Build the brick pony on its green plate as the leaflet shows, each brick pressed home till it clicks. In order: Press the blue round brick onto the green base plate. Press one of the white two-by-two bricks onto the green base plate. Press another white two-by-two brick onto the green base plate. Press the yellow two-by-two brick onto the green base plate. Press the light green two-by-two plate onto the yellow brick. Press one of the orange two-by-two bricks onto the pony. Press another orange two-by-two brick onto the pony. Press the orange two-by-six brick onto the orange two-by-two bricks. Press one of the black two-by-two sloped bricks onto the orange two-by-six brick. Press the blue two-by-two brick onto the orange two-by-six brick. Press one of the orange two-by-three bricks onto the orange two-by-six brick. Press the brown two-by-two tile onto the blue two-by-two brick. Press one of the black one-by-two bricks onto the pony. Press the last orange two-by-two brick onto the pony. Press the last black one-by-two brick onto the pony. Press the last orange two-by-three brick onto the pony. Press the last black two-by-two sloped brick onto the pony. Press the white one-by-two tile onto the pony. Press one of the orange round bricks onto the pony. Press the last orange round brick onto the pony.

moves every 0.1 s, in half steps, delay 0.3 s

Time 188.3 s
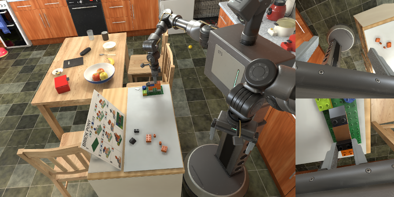C544 R498743548500600500494500600031e526645593 L560656349500600500415500552110e612584314

hold
hold
R500506500
R501502502500500500511
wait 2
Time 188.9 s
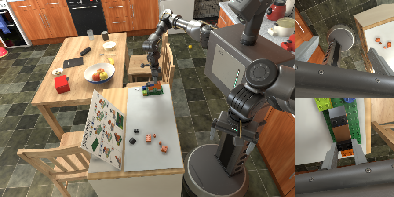C544 R498744548500600500494500600031e526645593 L561656349500600500415500552110e612584314

R500500500
hold
hold
hold
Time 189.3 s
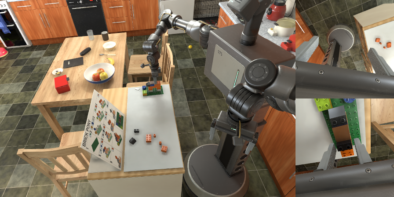C544 R498744548500600500494500600042e526645593 L560656349500600500415500552110e612584314

R500480500
R502460496
R502456479500502500500
R505468456500504500500e470484483
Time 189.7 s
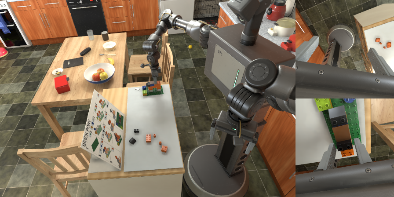C544 R498744548500600500494500600042e526645593 L560656349500600500415500552110e612584314

R504484425500508500500e442490459
R504498402500510500500e420494440
R506510391500510497500e408504421
R506514388500508497500
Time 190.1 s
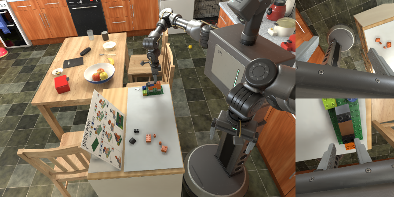C544 R498736544499600500495500600042e525643592 L560656350500600500415500552110e612584314

R508516387500510500500
R508516387498510501500
R508516387498510501500
R508516387499510498500e437514380
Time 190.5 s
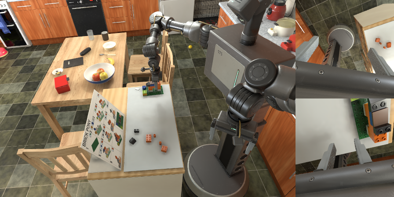C544 R499737523500600500502500600042e507643577 L560656349500600500415500552110e612584314

R508514387500510500500
R506514388500510500500
R508516387500510500500
R506516388500510500500
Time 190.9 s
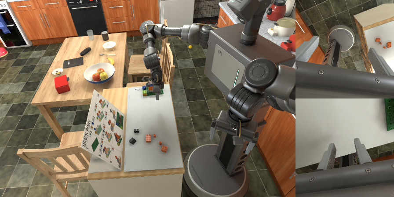C544 R501741499500600500509500600042e492647554 L560656349500600500415500552110e612584314

R507516390498510501500
R508516387497510500500e492500379
R506516388500510500500e496486378
R504514389500510500500e505494384
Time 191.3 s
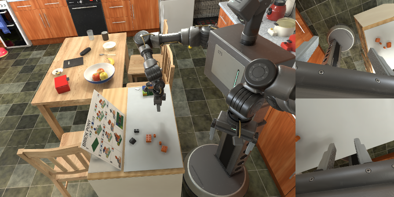C544 R502744476500600501516499599042e485650528 L560656349500600500415500552110e612584314

R508514387500510500500
R508514387498510501500
R507516390498510501500
R507518392498510501500
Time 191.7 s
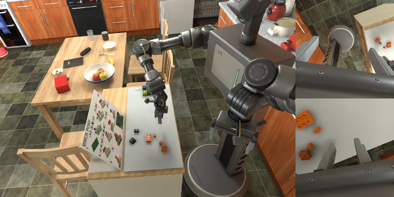C544 R503747453500600500523500597042e484650503 L560656349500600500415500552110e612584315

R506520401500508500500
R505524414500506500500
R503528438498506501500
R502530459
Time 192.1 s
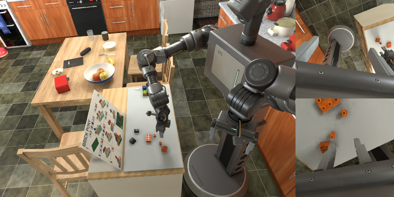C544 R505751430500600500530500595042e490655482 L560656349500600500415500552110e612584315

R500526480498502501500
R500518493
R501510502500502500500
hold
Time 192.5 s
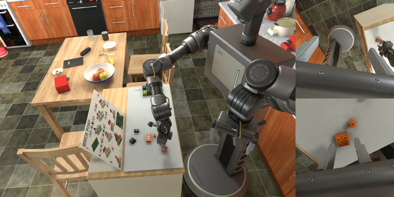C544 R506756416500600500534500594042e496660469 L560656349500600500415500552110e612584315

hold
hold
R498508501
R498520501
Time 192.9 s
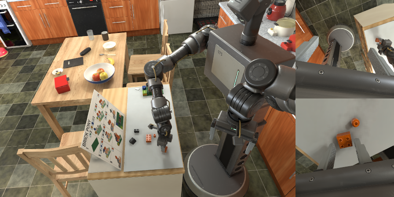C544 R506759415500600500535500594042e498662468 L560656349500600500415500552110e612584314

R500526503
R500524500
R500516500
R500508500
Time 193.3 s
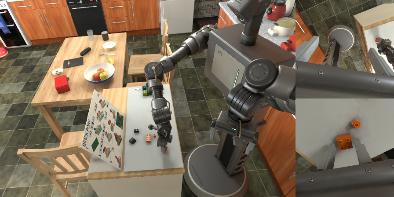C544 R506761415500600500535500594042e498663468 L560656349500600500415500552110e612584314

hold
hold
R500500500500500500460
hold
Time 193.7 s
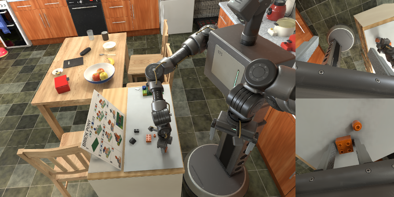C544 R506764415500600500535500594042e499665467 L560656349500600500415500552110e612584314

hold
hold
hold
hold
hold
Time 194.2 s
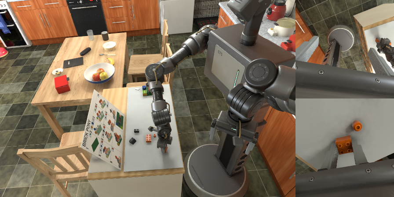C544 R506764415500600500535500594031e499665467 L560656349500600500415500552110e612584314

hold
R501476502500498500500
R502452509500496500500e482460513
R499434528500494500500
R500434553500494500500
R499444578500492500500
R498458601500490500500
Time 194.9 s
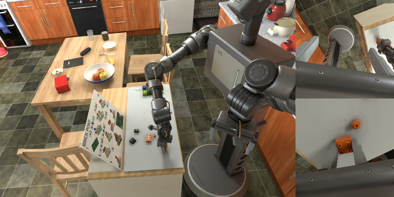C544 R506760415500600500534500594031e497662468 L560656349500600500415500552110e612584314

R497470612500490497500
R498478614500490497500
R499482616502490499500e477480600
R499484616502490499500e482476603
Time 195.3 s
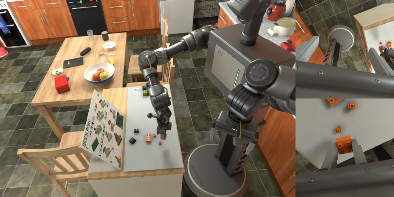C544 R506748430499600500528501596031e489653482 L560656349500600500415500552110e612584314

R499482613500490500500
R498482614500490500500
R498482614502490499500
R496480615502492499500
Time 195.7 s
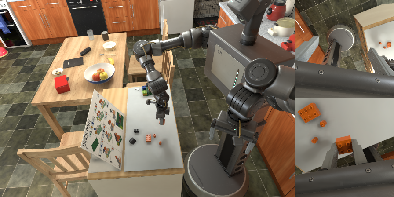C544 R505744451500600500522500597031e484649504 L560656349500600500415500552110e612584314

R498480614502492499500
R499482616500490500500e529476623
R499482616500490500500
R499480613500490500500
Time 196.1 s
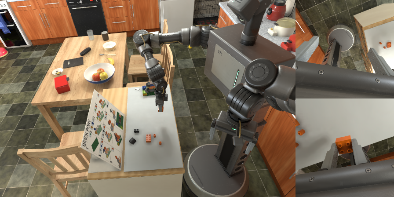C544 R505740477500600499515501599031e484645528 L560656349500600500415500552110e612584314

R498482614502490499500
R498482614503490500500
R498482614501490502500
R499480613500490500500
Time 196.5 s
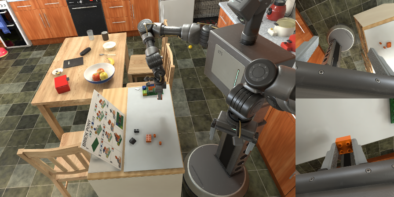C544 R504736501500600499508501600031e492641555 L560656349500600500415500552110e612584314

R499482613500492500500
R497486610500492500500
R499494598500492500500
R497504580503492500500
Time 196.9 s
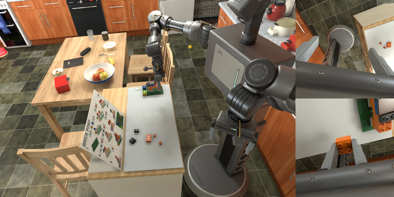C544 R504732524500600500501500600031e509639580 L560656349500600500415500552110e612584314

R498520554503494500500
R500532530
R498530511500498500500
R500520503
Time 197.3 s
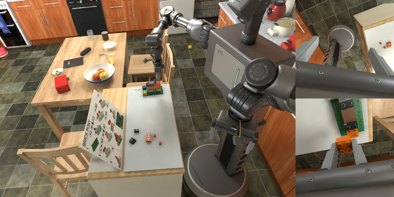C544 R504731545500600499495501600031e529640595 L560656350500600500415500552110e612584314

hold
hold
R500500500
hold
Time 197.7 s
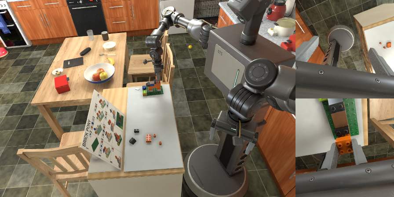C544 R503736548500600500493500600031e531642596 L560656349500600500415500552110e612584314

hold
R502504499
R504510499
R503516500
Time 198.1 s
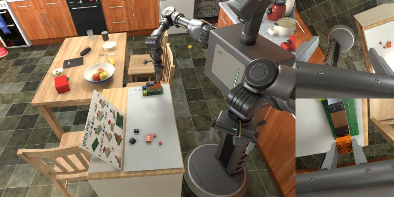C544 R503737549500600500493500600031e531642596 L560656349500600500415500552110e612584314

R500520500
R497522500
R497518500
R499512498
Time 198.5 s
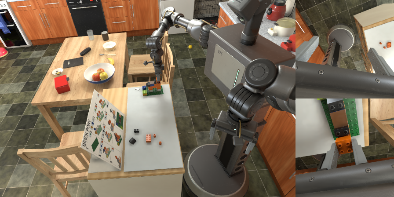C544 R504739549500600500493500600031e530643596 L560656349500600500415500552110e612584314

R500508500
R500510500
R500512500
R500518500
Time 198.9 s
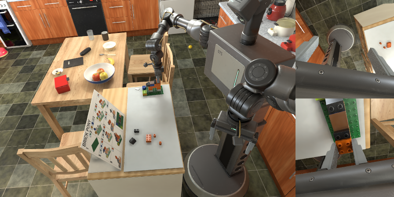C544 R503743548500600500493500600031e529643595 L560656349500600500415500552110e612584314

R500520500
R500520500
hold
hold
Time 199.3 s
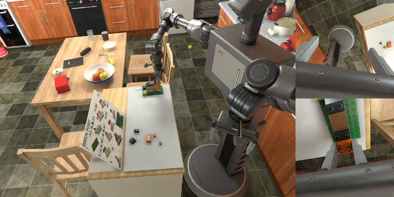C544 R503744548500600500493500600031e528644595 L561656349500600500415500552110e612584314

hold
R501510502
R501504502499500498511
R501502502
hold
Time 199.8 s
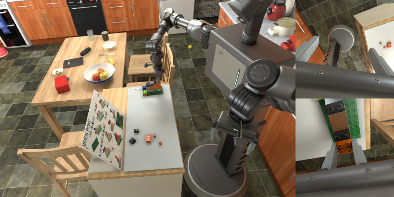C544 R503744548499600500493500600031e528644595 L561657349500600500415500552110e612584314

hold
R502498499
hold
hold
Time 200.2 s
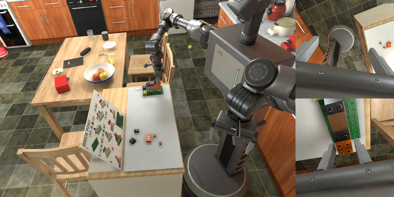C544 R503744549500600500493500600042e528644595 L560656349500600500415500552110e612584314

hold
R500480500500498500500
R498460497500496500500
R492456479501488502500
R483468458500480500500e459484476 Le501500502
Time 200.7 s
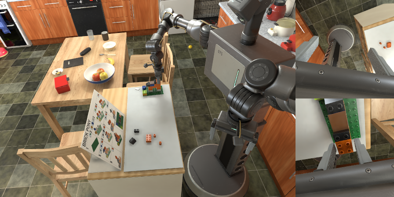C544 R504744548500600500493500600042e528644595 L560656349500600500415500552110e612584314

R470486430500470500500e427484450
R461502412500464500500e407488430
R460514403500460500500
R458516401500460500500
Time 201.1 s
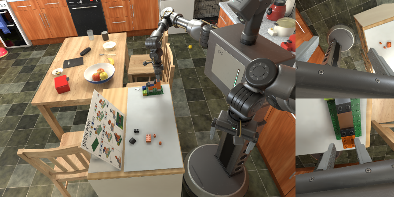C544 R502736545500600500485500599042e526642593 L561656349500600500415500552110e612584314

R461518402500460500500
R462518403500460500500
R461518404500460500500
R460518403500460500500
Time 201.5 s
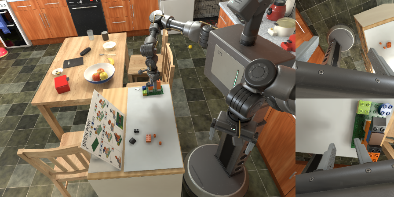C544 R494738526500600500459500591042e507640577 L560656349500600500415500552110e612584315

R458520401498460501500e450506400
R460518403498460501500
R460518403500460500500
R460518403500460500500
